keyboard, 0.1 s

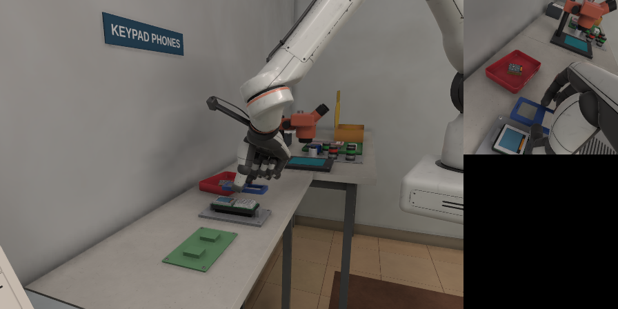R 28 255 766, -28 95 12, 40 0 92, 24, tips 24 34 156, 24 96 157, 9 62 90, -14 59 81, -31 59 73. Base. Camera 1070, 0 21 98, 100 2 0

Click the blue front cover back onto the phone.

> a6 f1 s11 x14 middle 0 1 -1
